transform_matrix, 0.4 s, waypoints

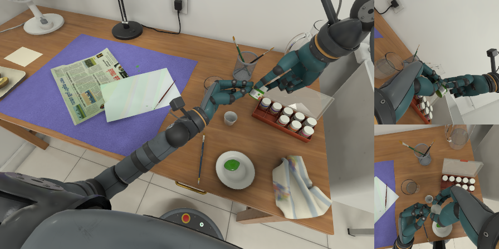R 476 -57 968, -29 62 -73, 69 -40 -61, 22, tips 14 27 124, 23 63 125, 5 67 125, -10 43 56, -22 42 51. L 467 -28 952, 33 -92 20, -94 -34 0, 0, tips 16 -47 122, 25 -52 126, 6 -49 125, -10 -40 63, -21 -40 56. Camera 120 22 1281, 50 17 -85, 32 -95 0
right matrix: 0.664 0.688 -0.294 0.476 0.682 -0.395 0.616 -0.057 0.307 -0.609 -0.731 0.968; gripper: 0.022; thumb: 0.014 0.027 0.124; index: 0.023 0.063 0.125; middle: 0.005 0.067 0.125; ring: -0.010 0.043 0.056; little: -0.022 0.042 0.051
left matrix: -0.068 -0.940 0.334 0.467 0.191 -0.341 -0.920 -0.028 0.979 0.001 0.203 0.952; gripper: 0.000; thumb: 0.016 -0.047 0.122; index: 0.025 -0.052 0.126; middle: 0.006 -0.049 0.125; ring: -0.010 -0.040 0.063; little: -0.021 -0.040 0.056

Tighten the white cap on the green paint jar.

right matrix: 0.663 0.690 -0.291 0.477 0.681 -0.393 0.618 -0.056 0.312 -0.608 -0.730 0.968; gripper: 0.009; thumb: 0.016 0.043 0.120; index: 0.022 0.058 0.123; middle: 0.006 0.058 0.122; ring: -0.010 0.042 0.056; little: -0.021 0.042 0.051
left matrix: -0.067 -0.941 0.332 0.455 0.194 -0.339 -0.921 -0.001 0.979 0.003 0.205 0.948; gripper: 0.005; thumb: 0.015 -0.032 0.124; index: 0.025 -0.060 0.127; middle: 0.007 -0.059 0.126; ring: -0.010 -0.040 0.064; little: -0.021 -0.039 0.058
